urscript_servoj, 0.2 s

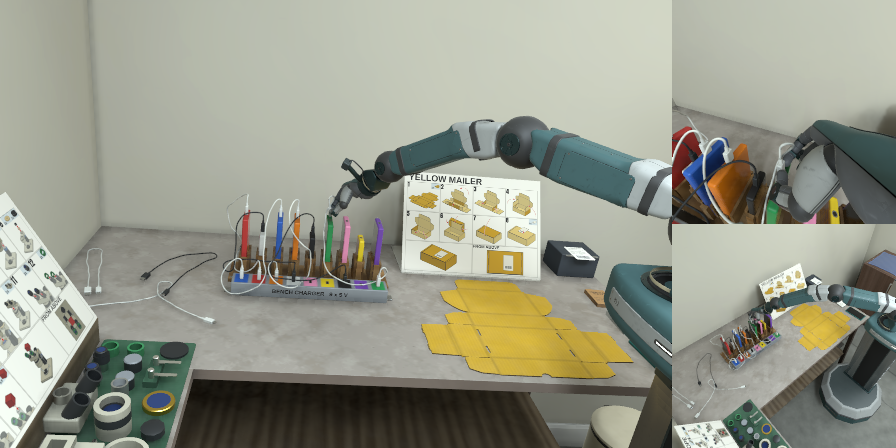R joints 53 75 44 16 52, 581 -642 189, 56 4 -83, -4 -100 -7, 2, tips 17 36 107, 18 59 108, 7 45 62. Torso joints 767. Base. Camera 695 742 707, -9 -93 -37, -99 6 10
servoj([0.9327, 1.3124, 0.7630, 0.2759, 0.9067])
rq_move(251)
set_thumb([0.017, 0.036, 0.107])
set_index([0.018, 0.059, 0.108])
set_middle([0.007, 0.045, 0.062])
set_torso([0.767])
set_base([0.000, 0.000, 0.0000])

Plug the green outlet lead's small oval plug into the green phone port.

servoj([0.9349, 1.3185, 0.7693, 0.2601, 0.9324])
rq_move(255)
set_thumb([0.018, 0.046, 0.101])
set_index([0.020, 0.048, 0.102])
set_base([0.000, 0.000, 0.0004])
